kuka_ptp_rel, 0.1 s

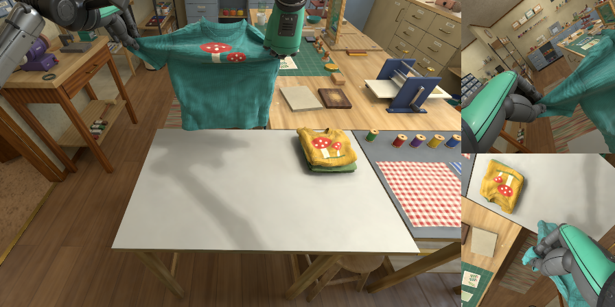R joints 109 23 -99 67 86 -80 -126, 657 -143 1252, 87 -15 -48, -47 8 -88, 0, tips 15 40 125, 21 53 126, 4 49 127, -13 47 122, -28 48 109. L joints 60 44 -36 93 41 -61 31, 656 239 1256, 44 -13 -89, -89 2 -45, 0, tips 16 -40 125, 22 -52 126, 4 -46 124, -13 -47 122, -28 -49 109. Torso joints 394. Base. Head 0 46. Camera 87 0 1454, 69 0 -73, 0 -100 0

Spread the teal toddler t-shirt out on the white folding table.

R: PTP_REL {A1 -1.12, A2 -1.68, A3 -0.02, A4 -3.33, A5 -0.90, A6 1.52, A7 -1.27}
L: PTP_REL {A1 0.22, A2 -1.24, A3 -0.32, A4 -2.52, A5 -0.93, A6 2.24, A7 -0.78}
